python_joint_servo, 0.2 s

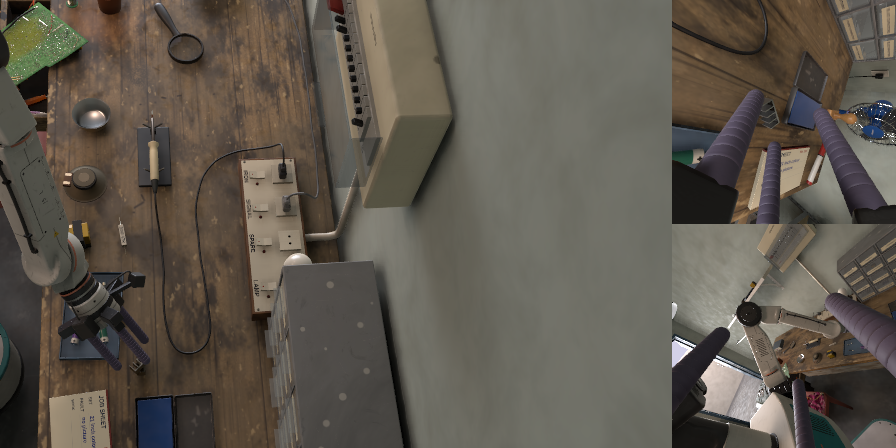R joints 142 81 99 133 138 44 -14, 321 -86 574, 29 95 -8, 96 -29 -5, 116. L joints 153 19 -2 131 -4 30 -121, 615 294 70, 73 -2 -69, 69 -2 73, 64. Torso joints 608. Camera 1026 17 1566, -17 44 -88, 78 60 15
right.servo_j([2.475, 1.420, 1.722, 2.319, 2.412, 0.776, -0.246])
right.gripper.move(0.116)
left.servo_j([2.663, 0.328, -0.042, 2.291, -0.064, 0.525, -2.112])
left.gripper.move(0.064)
torso.move(0.608)

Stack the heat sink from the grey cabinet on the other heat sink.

right.servo_j([2.476, 1.420, 1.721, 2.319, 2.411, 0.776, -0.245])
left.servo_j([2.791, 0.308, -0.079, 2.372, -0.044, 0.476, -2.092])
